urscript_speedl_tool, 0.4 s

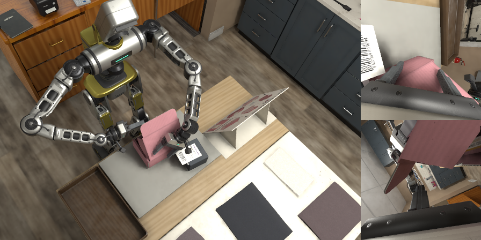R -64 1325 743, 87 4 48, -16 96 22, 0. L 41 1435 637, -58 73 -36, -74 -66 -12, 86. Base. Camera 1546, 8 86 50, 100 -9 0

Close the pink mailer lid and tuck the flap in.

speedl(in_tool([0.006, 0.042, 0.000, 0.10, 0.00, -0.69]), a=5) # right
rq_move(255) # right
speedl(in_tool([0.000, 0.000, 0.000, 0.00, 0.00, 0.00]), a=5) # left
rq_move(55) # left
set_base([0.000, 0.000, 0.000])
